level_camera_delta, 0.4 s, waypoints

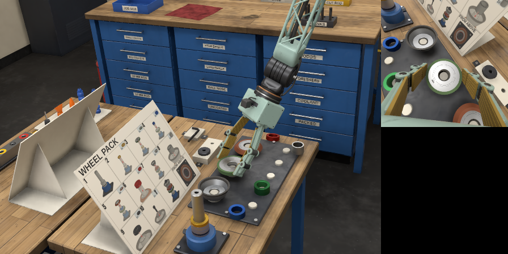R 52 931 1347, -52 82 -24, -42 0 91, 99. Camera 977, -5 50 86, 100 9 0

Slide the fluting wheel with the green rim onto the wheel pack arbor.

R491434473500500500488
